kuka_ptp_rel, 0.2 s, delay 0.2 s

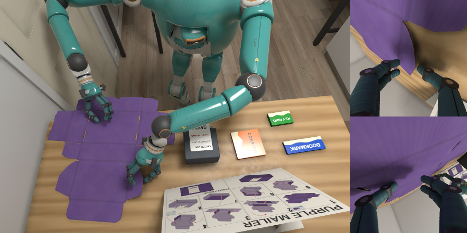R joints 55 92 -44 118 71 -20 -41, 557 -256 31, 63 49 -60, -25 86 45, 47, tips 0 -32 145, 12 33 147, -12 33 147. L joints 103 34 -69 67 53 -54 7, 743 -13 33, 62 -26 -74, -34 76 -55, 35, tips 0 27 145, 12 -25 146, -12 -26 146. Torso joints 378. Base. Camera 820 199 789, -41 -19 -89, -29 95 -8

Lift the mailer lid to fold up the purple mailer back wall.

R: PTP_REL {A1 -0.04, A2 0.06, A3 0.01, A4 0.04, A5 0.00, A6 0.06, A7 0.02}
R: GRIP(61.8)
R: SET_thumb({thumb_x 0.0, thumb_y -1.4, thumb_z -0.2})
L: PTP_REL {A1 0.98, A2 -3.36, A3 0.12, A4 -4.19, A5 0.01, A6 0.33, A7 -0.79}
L: GRIP(35.2)
